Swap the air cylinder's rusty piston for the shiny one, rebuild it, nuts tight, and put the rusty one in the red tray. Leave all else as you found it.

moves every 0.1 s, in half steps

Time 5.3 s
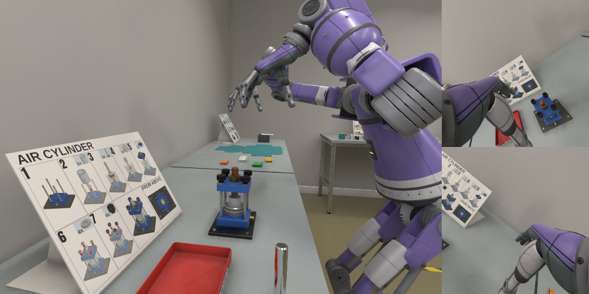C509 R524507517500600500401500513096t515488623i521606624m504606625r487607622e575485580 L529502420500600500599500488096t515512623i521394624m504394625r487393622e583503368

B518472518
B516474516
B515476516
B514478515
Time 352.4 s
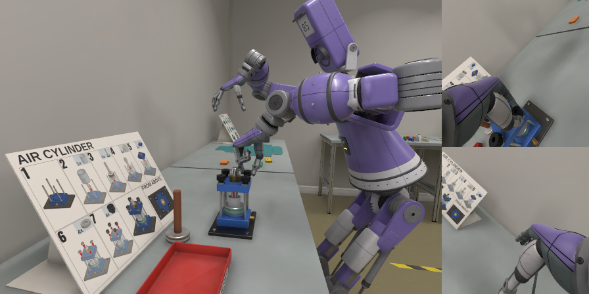C509 R509507527500600500400500503096t515488623i521606624m504606625r487607622e554483596 L521552442500600500584500446008t515469624i515436625m507455563r490457556e596494380

L498500501500554500500
L498500501500554500500e479488503
L500500500500554500500
L500500500500554500500
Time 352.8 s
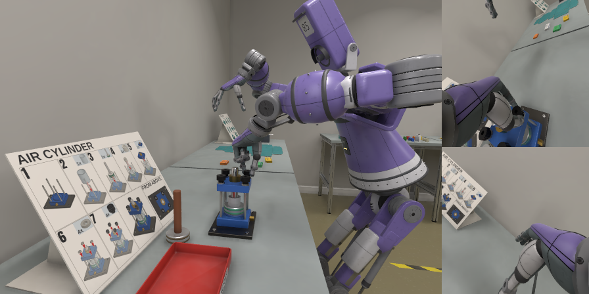C509 R509507527500600500400500503096t515488623i521606624m504606625r487607622e554484596 L521552442500600500557500418008t517469624i515436625m507455563r489457556e592493381

L501500502500552500500
L501500502500554500500t497483494
L501500502500554500500
L501500502500552500500
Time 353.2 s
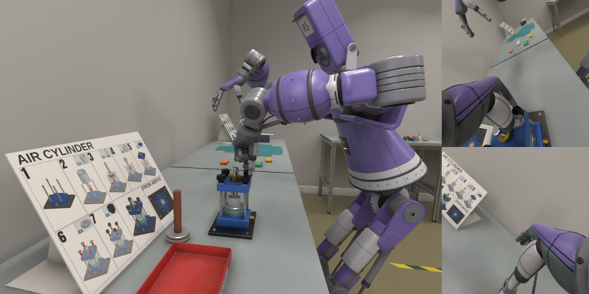C509 R509507527500600500400500503096t515488623i521606624m504606625r487607622e554483596 L521552442500600500515500401008t518469624i515436625m507455563r489457556e585492384

L501500502499544498500
L501500502499532498500e471488515
L501500502500522500500t494484494i503518494
L501500502500498500500
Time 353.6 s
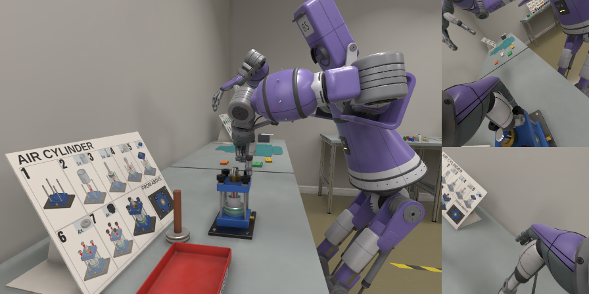C509 R509507527500600500400500503096t515488623i521606624m504606625r487607622e554483596 L520552443500600500490500401008t520469624i515436625m507455563r489457556e579491387

hold
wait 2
Lt493483494
Lt494485495i503515495
L500500500500500500500t497494498i501506498
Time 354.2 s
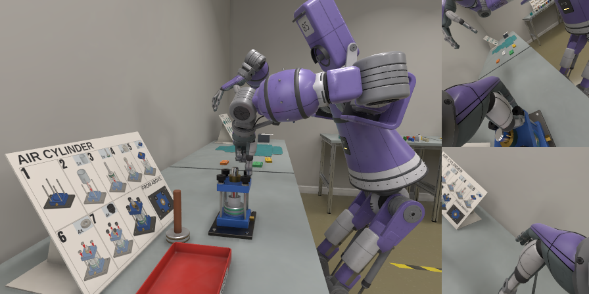C509 R509507527500600500400500503096t515488623i521606624m504606625r487607622e554483596 L520552443500600500495500400009t519469624i515437625m507455563r489457556e580491387

L500500500500498500500t500501500i500499500
L500500500500500500500t500501500
L500500500498506501500t500502500i500499500
L500500500500504500500t499502500i500498500
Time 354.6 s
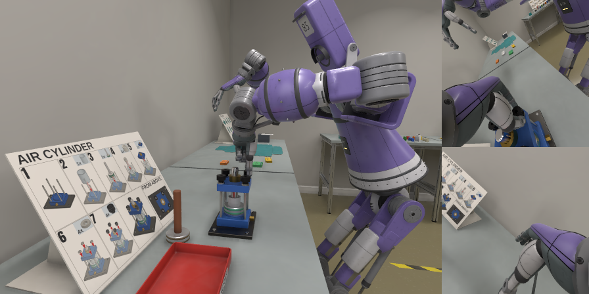C509 R509507528500600500400500503096t515488623i521606624m504606625r487607622e554483596 L520552443500600500493500400013t519472624i515434625m507455563r489457556e580491387

L500498500500496500500t499503500i500497500
L500492500i500498500
L500482500500502500500t499502500m500501504r500501503
L500468500t498501500i500499500m500502507r501502506
